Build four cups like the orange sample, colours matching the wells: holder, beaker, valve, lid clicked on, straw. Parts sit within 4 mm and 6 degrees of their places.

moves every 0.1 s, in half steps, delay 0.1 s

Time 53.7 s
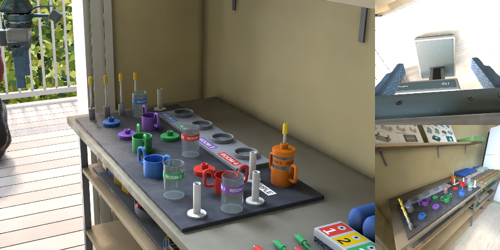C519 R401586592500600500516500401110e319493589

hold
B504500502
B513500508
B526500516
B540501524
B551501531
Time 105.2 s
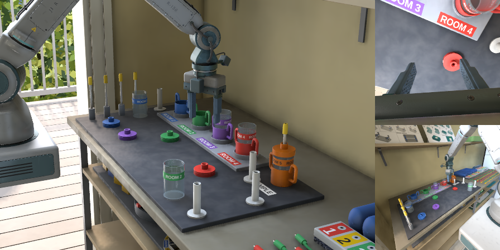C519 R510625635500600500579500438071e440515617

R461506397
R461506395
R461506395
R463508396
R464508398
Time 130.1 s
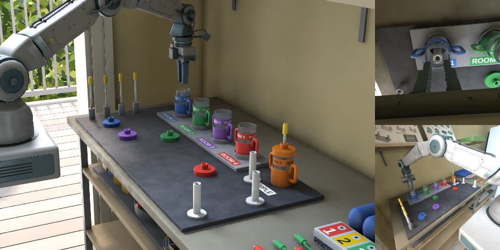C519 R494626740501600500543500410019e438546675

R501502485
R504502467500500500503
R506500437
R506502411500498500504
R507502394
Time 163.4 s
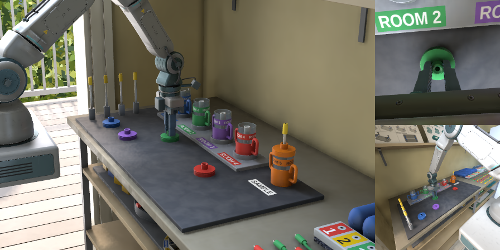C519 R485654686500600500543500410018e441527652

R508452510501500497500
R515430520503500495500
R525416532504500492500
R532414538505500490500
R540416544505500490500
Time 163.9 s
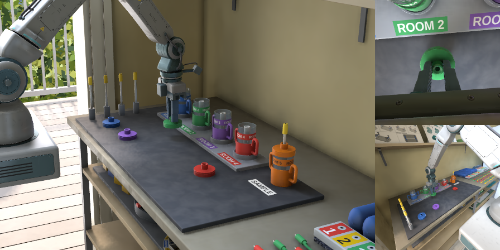C519 R489639691504600502543500410018e434520650

R547420547505500490500
R557430551503500491500
R561444549504500492500
R559466544503500495500
R554484535503500495500
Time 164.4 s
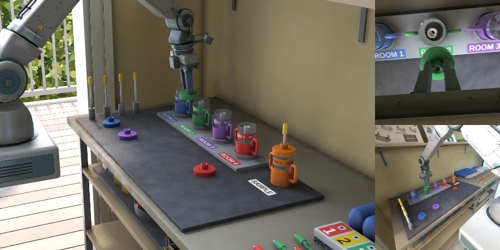C519 R502621703512599506543500410018e435522652

R539496523
R523502513
R512502504
hold
R500500500
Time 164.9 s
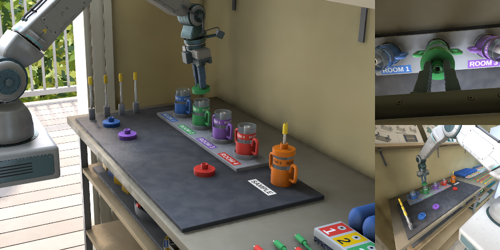C519 R510620708513599506543500410018e438526654

hold
R498502501
R497512499
R496522499
R496528499
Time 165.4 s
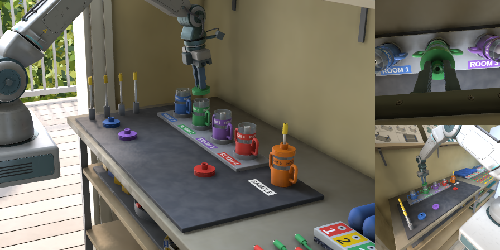C519 R509622708513599506543500410018e438526655

R497528499
R499522498
R502514499501500502500
R505508503499500504500
R508504504496500508500
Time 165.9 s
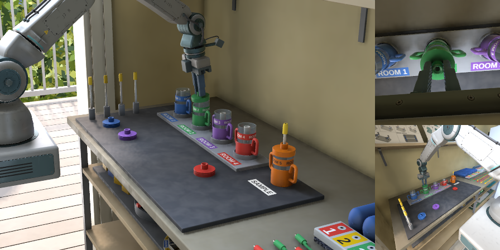C519 R509627708512599506543500410018e440529656

R508504504494500513500
R505506503491500518500
R500514500492500515500
R500522500495500510500
R497526499
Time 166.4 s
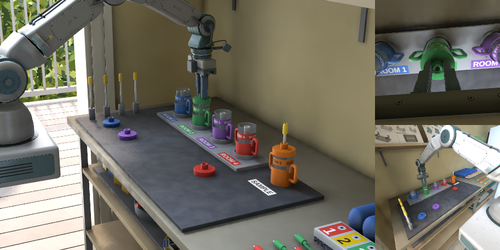C519 R510630708501600501543500410018e445536658

R499532498
R497534499
R498528501
R498512501
R500500500
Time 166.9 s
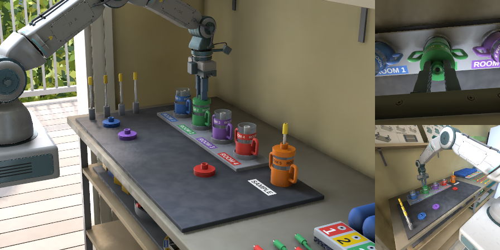C519 R510631708500600500543500410018e446538658

R500498500
hold
hold
R500498500500500500514
hold
hold
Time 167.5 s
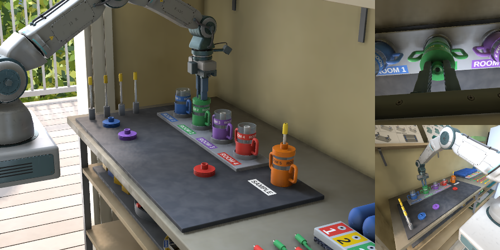C519 R510630708500600500543500410032e446537658

hold
R500492500
R500480500
R494466500
R486460503
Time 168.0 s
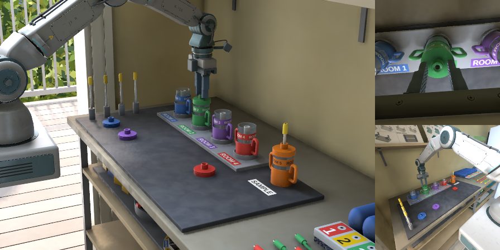C519 R510628708500600500543500410032e446537658

R464468506500500500504
R434486510
R405506513500500500505
R393516515
R391524515500500500504
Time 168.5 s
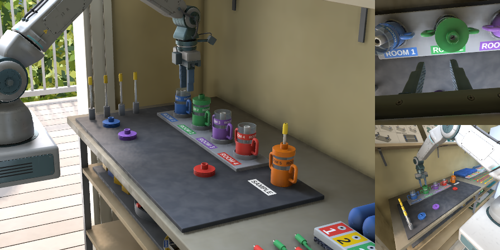C519 R495624710500600500543500410040e438527657

R391528515
R391530515
R393530515
R393532515
R393534515
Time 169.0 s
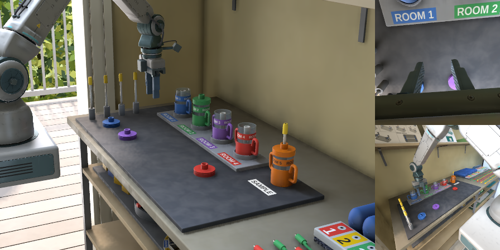C519 R465632715501600500543500410044e422518660

R393534515
R396534516
R404532515
R417530511
R439522508
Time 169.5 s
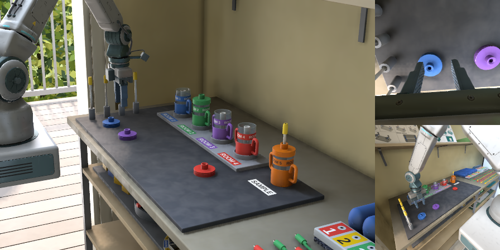C519 R441640719501600500543500410044e414516665

R460514505
R480506503501500502500
R492502501
hold
R500500500
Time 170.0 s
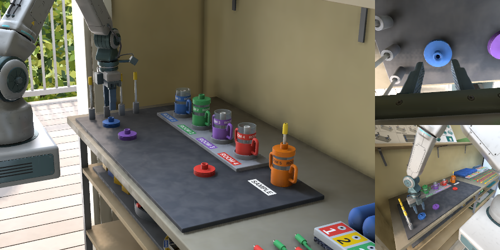C519 R434642720500600500543500410044e410517667

hold
R500506500
R502518499
R502534499
R503548501
R502548499
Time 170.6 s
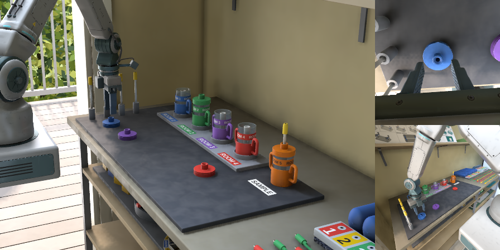C519 R434647720500600500543500410044e411518669

R502536499
R500520500500500500469
R500510500
R500504500
hold
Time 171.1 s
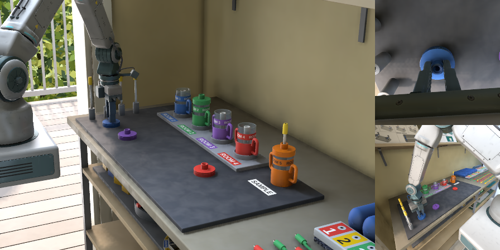C519 R434654720500600500543500410018e413523673

hold
R500502500500500500493
R500502500500500500504
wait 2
R502488499
R507470502
R528450509501500497500
R554438518501500496500
R580436526503500495500
